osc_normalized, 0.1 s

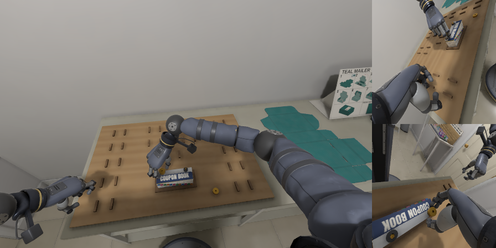R 425 50 952, 0 -1 -100, -60 80 -1, 35, tips 15 22 124, 23 71 126, 6 72 125, -10 40 66, -22 39 60. L 340 319 986, 0 0 -100, -77 64 0, 18, tips 17 -24 106, 17 -70 108, 6 -44 74, -10 -41 66, -21 -39 60. Base. Camera 129 -11 1550, 67 -9 -73, -13 -99 0

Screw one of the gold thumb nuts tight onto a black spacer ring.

[-0.002, -0.001, 0.001, 0.000, 0.013, 0.317, 0.49, 0.000, 0.000, 0.000, 0.000, 0.000, 0.000, 0.000, 0.000, 0.000, 0.000, 0.000, 0.000, 0.000, 0.000, 0.000, 0.000, 0.000, 0.000, 0.000, 0.000, 0.000, 0.62, 0.000, 0.000, 0.000, 0.000, 0.000, 0.000, 0.000, 0.000, 0.000, 0.000, 0.000, 0.000, 0.000, 0.000, 0.000, 0.000, 0.000, 0.000]
